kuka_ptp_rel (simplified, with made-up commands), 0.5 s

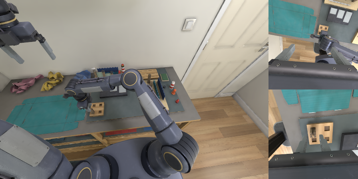R joints -27 79 44 60 -59 78 -10, 442 213 113, 0 0 -100, 99 -11 0, 36. L joints -10 24 -4 41 -20 115 -2, 482 294 497, 0 0 -100, 0 -100 0, 110. Torso joints 559. Base. Head -13 52. Camera 47 -15 745, 60 -14 -79, -22 -97 0

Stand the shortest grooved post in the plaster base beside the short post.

R: PTP_REL {A1 0.41, A2 2.33, A3 -1.56, A4 0.49, A5 -0.91, A6 -3.00, A7 0.46}
